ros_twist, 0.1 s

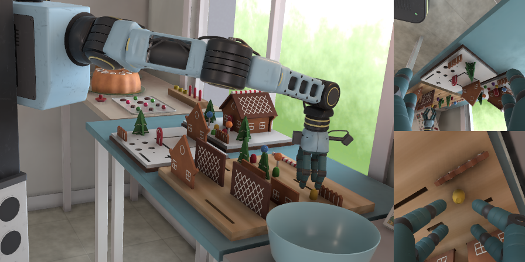R 377 -622 893, 0 1 -100, -87 -50 0, 30, tips 19 -23 131, 19 23 131, -19 23 131, -19 -23 131. L 414 218 1057, 16 -51 -85, 97 25 3, 112, tips 19 66 131, 19 -66 131, -19 -66 131, -19 66 131. Base. Camera -769 -978 1352, 82 49 -29, 53 -85 6

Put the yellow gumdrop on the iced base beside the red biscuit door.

right_twist: {linear: {x: 0.000, y: 0.000, z: 0.000}, angular: {x: 0.00, y: 0.00, z: 0.00}}
right_gripper: {position: 0.030}
right_thumb: {thumb_x: 0.000, thumb_y: 0.000, thumb_z: 0.000}
right_index: {index_x: 0.000, index_y: 0.000, index_z: 0.000}
right_middle: {middle_x: 0.000, middle_y: 0.000, middle_z: 0.000}
right_ring: {ring_x: 0.000, ring_y: 0.000, ring_z: 0.000}
left_twist: {linear: {x: 0.000, y: 0.000, z: 0.000}, angular: {x: 0.00, y: 0.00, z: 0.00}}
left_gripper: {position: 0.112}
left_thumb: {thumb_x: 0.000, thumb_y: 0.000, thumb_z: 0.000}
left_index: {index_x: 0.000, index_y: 0.000, index_z: 0.000}
left_middle: {middle_x: 0.000, middle_y: 0.000, middle_z: 0.000}
left_ring: {ring_x: 0.000, ring_y: 0.000, ring_z: 0.000}
cmd_vel: {linear: {x: 0.000, y: 0.000}, angular: {z: 0.00}}
